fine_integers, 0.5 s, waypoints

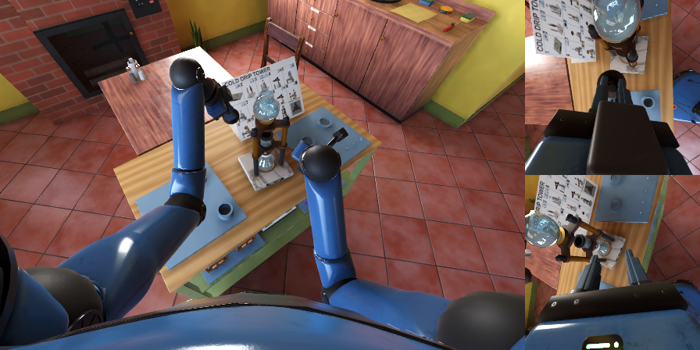R 527 -106 373, 66 -2 -75, -43 -83 -35, 45. L 656 136 414, 42 -28 -86, -87 -37 -31, 18. Base. Head 3 57. Camera 100 4 917, 54 3 -84, 5 -100 0
52654,-10619,37252,-26577,8101,-10142,4477,65647,13579,41378,-24532,17459,-8177,1819,0,0,0,507,9956

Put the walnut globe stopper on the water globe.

52651,-10627,37248,-26576,8098,-10133,4477,71562,4035,49574,-23169,20216,-7775,9,-6,1,-1,489,9955
